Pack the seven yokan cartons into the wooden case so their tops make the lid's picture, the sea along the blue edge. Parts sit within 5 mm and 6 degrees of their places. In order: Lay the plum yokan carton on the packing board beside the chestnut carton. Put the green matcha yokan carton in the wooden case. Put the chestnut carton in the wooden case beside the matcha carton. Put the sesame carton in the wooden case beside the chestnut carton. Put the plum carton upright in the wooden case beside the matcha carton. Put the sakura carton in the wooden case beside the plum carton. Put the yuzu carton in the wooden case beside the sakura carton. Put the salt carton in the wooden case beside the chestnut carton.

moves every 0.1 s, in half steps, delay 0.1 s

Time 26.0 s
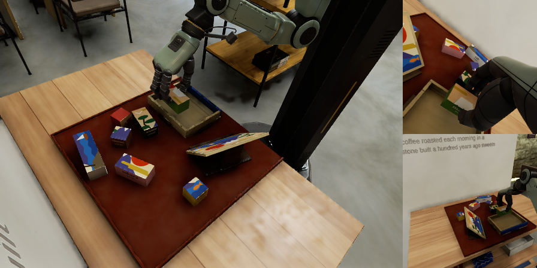C548 R491620394500600500426500432038t519528648i530586649m509585650r487552567e586590449

R501516502496498502500
R501518502
R500516500498500501500
R500516500
R500516500
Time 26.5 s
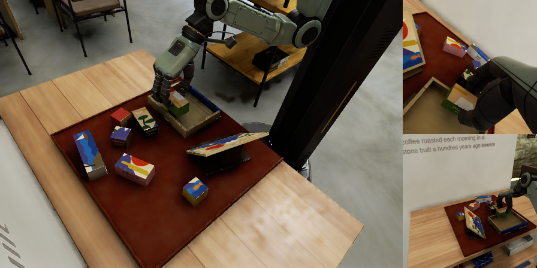C548 R491624394499600498427498432038t519528648i530586649m509585650r487552567e588590450

R500518500
R499520498
R499520498
R499518498
R497512499
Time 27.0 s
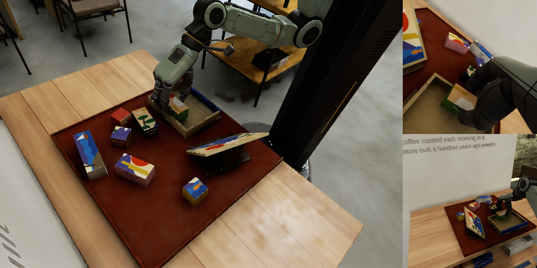C548 R491630394499600498427498432038t519528648i530586649m509585650r487552567e589591451

R500504500
hold
hold
R500500500t501507499i500496500m499496499
Rt500502500i500499500m500498500
